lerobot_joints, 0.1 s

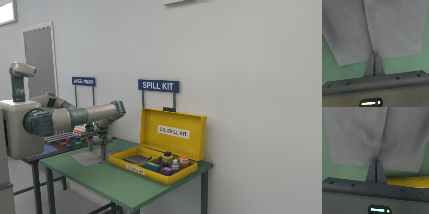R joints 95 9 -118 89 -85 63 -1, 599 6 14, 0 0 -100, 98 -20 0, 2. L joints 97 35 -123 90 96 -61 -50, 651 255 14, 0 0 -100, -98 20 0, 2. Torso joints 733. Base. Camera -503 -1559 697, 73 66 -16, 67 -74 -1
{"right_j1.pos": 94.6, "right_j2.pos": 9.5, "right_j3.pos": -118.1, "right_j4.pos": 89.5, "right_j5.pos": -85.0, "right_j6.pos": 62.6, "right_j7.pos": -0.8, "right_grip.pos": 2, "left_j1.pos": 97.0, "left_j2.pos": 35.3, "left_j3.pos": -123.0, "left_j4.pos": 90.0, "left_j5.pos": 95.9, "left_j6.pos": -61.1, "left_j7.pos": -50.1, "left_grip.pos": 2, "t1.pos": 732.7, "forward.pos": 0.0, "left.pos": 0.0, "turn_left.pos": 0.0}

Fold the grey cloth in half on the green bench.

{"right_j1.pos": 90.0, "right_j2.pos": 11.4, "right_j3.pos": -111.7, "right_j4.pos": 89.4, "right_j5.pos": -90.2, "right_j6.pos": 68.1, "right_j7.pos": -0.3, "right_grip.pos": 1, "left_j1.pos": 96.8, "left_j2.pos": 35.1, "left_j3.pos": -123.3, "left_j4.pos": 89.9, "left_j5.pos": 96.0, "left_j6.pos": -60.7, "left_j7.pos": -50.2, "left_grip.pos": 1, "t1.pos": 734.4, "forward.pos": 0.0, "left.pos": 0.0, "turn_left.pos": 0.0}
